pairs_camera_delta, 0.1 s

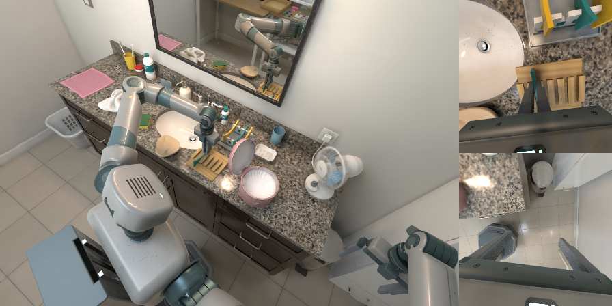R 424 377 691, -11 60 79, 67 63 -39, 128. L -128 -9 1185, -11 60 79, 83 49 -26, 7. Base. Camera 984, 10 -60 -80

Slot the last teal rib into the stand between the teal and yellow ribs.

R: position x=+0 y=+0 z=+0 rotation rx=+0.1 ry=+0.0 rz=+0.0 | L: position x=+27 y=+15 z=-8 rotation rx=-0.1 ry=+0.2 rz=-0.2 grip=-7 | base forward=+0 left=+0 turn_left=+0.0
